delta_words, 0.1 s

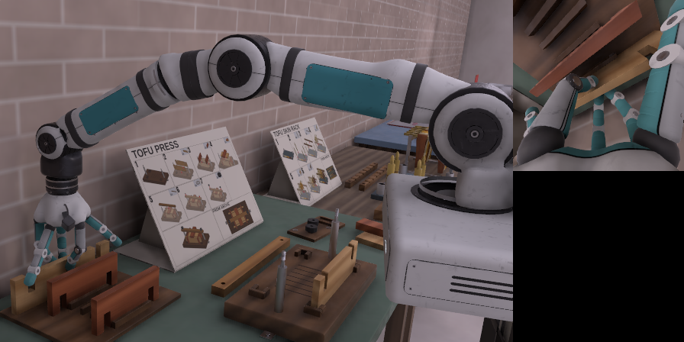R -356 489 1007, 0 100 0, -87 0 49, 14, tips 0 -14 148, 112 -36 130, 9 13 148, -9 13 148, -113 -37 129. Base. Camera 563, 2 26 96, 100 -7 0

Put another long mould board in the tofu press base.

R right 0 close 14t500521484i496502503m488483486r512484486l505501504 B500500500
